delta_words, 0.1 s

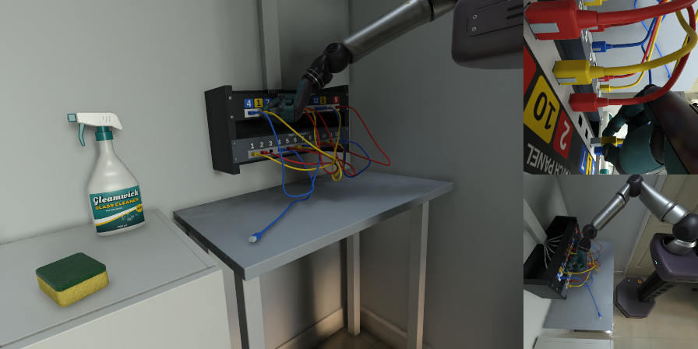R 13 -13 794, -100 8 6, 6 96 -29, 0, tips 9 39 123, 17 56 125, 7 45 63, -10 44 55, -22 42 51. Base. Camera 1031, -2 20 98, 100 8 0

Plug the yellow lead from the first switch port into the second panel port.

R left 1 up 1 away 2 tipaway 0t509526488i505471485m500500500r500500500l500500501 B500500500
